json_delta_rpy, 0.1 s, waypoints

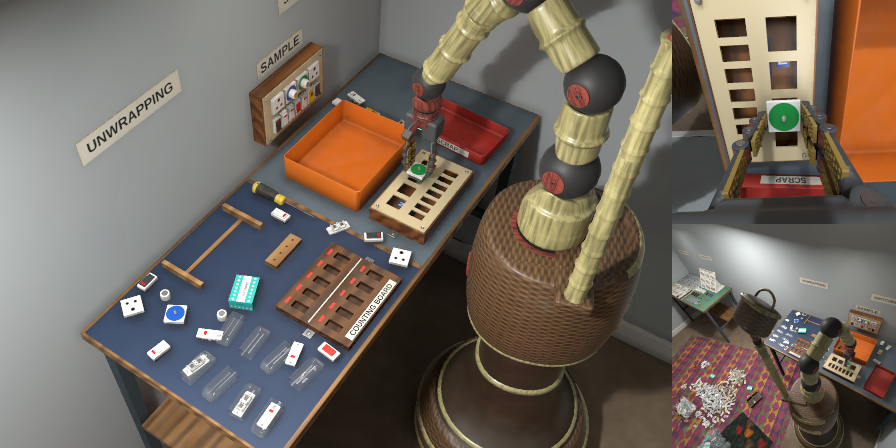R 372 -220 90, 0 0 -100, 94 -35 0, 47. Base. Camera 248 1228 1474, 16 -64 -75, -97 -24 0

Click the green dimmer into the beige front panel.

{"arm": {"position": {"x": 1.9, "y": 0.5, "z": -9.7}, "rotation": {"roll": -0.1, "pitch": -0.2, "yaw": -0.4}, "grip": 0.29}, "base": {"forward": 0.1, "left": -0.2, "turn_left": 0.0}}
